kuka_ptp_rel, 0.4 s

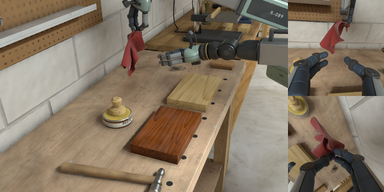R joints 28 110 216 -11 -95 39, 609 -528 285, 14 -30 -94, 32 -89 33, 0, tips 0 -13 145, 12 2 145, -12 2 146. L joints -49 86 92 4 -11 86, 542 -393 199, 63 -73 -25, -76 -65 0, 40, tips 0 29 145, 12 -28 146, -12 -28 146. Torso joints 664. Camera 969 612 615, -28 -84 -47, -94 34 -5

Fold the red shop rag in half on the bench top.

R: PTP_REL {A1 -0.57, A2 -0.60, A3 1.1, A4 -1.78, A5 -0.84, A6 15.01}
R: GRIP(0.2)
L: PTP_REL {A1 -1.36, A2 -0.25, A3 6.3, A4 -18.35, A5 -0.63, A6 19.02}
L: GRIP(39.8)
